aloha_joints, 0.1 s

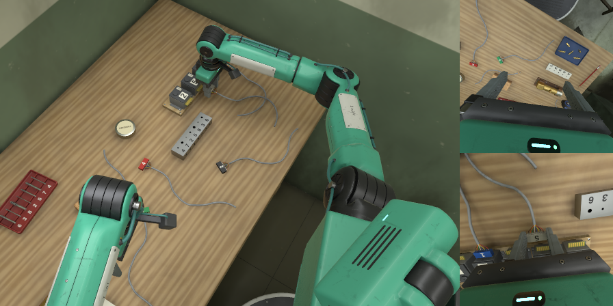R joints 22 71 -17 80 71 -93 10, 505 -675 46, -2 0 -100, 25 97 -1, 37. L joints 105 13 -84 97 -75 97 -94, 499 -47 315, 0 0 -100, 0 100 0, 110. Torso joints 659. Base. Camera 276 192 1184, 8 -50 -86, -96 -26 6
[1.828, 0.223, -1.461, 1.695, -1.301, 1.701, -1.638, 1.00, 0.377, 1.236, -0.296, 1.391, 1.240, -1.628, 0.175, 0.34, 0.659, 0.000, 0.000, 0.000]

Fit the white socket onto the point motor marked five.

[1.828, 0.222, -1.461, 1.695, -1.301, 1.701, -1.637, 1.00, 0.414, 1.204, -0.309, 1.382, 1.213, -1.632, 0.200, 0.25, 0.659, 0.000, 0.000, 0.000]
